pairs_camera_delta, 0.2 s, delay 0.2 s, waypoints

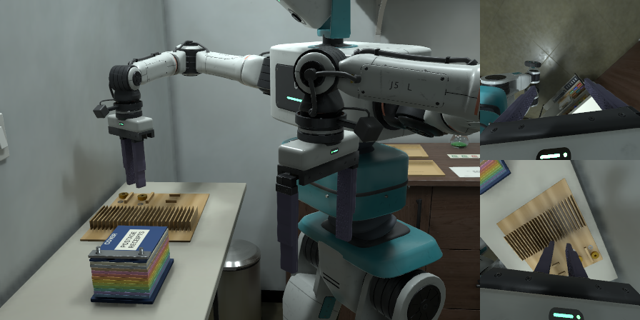R -263 53 1260, 4 96 29, -73 -17 67, 29. L 116 128 740, 3 96 29, -71 22 -67, 122. Base. Camera 505, -3 -96 -29

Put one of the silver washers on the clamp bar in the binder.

R: position x=-10 y=+24 z=+74 rotation rx=+0.4 ry=-0.5 rz=+0.0 | L: position x=+0 y=+0 z=+0 rotation rx=+0.0 ry=+0.5 rz=+0.2 | base forward=+0 left=+0 turn_left=+0.0
